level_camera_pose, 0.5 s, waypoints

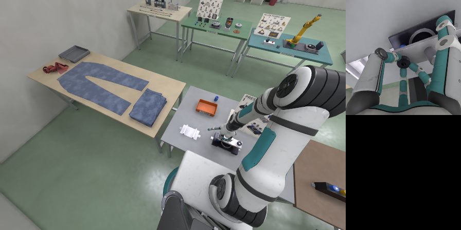R 370 828 311, 0 100 0, -19 0 -98, 27, tips 0 -21 144, 98 -32 140, 13 18 144, -12 17 144, -98 -32 141. Base. Camera 1790, 0 86 51, 100 0 0
R593707328500600500481500402027t500500500i500500500m500500500r500500500l500500500 B500500500

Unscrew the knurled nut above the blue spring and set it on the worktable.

R592707328500600500504500400012t500508496i491503504m496493497r503497497l509503504
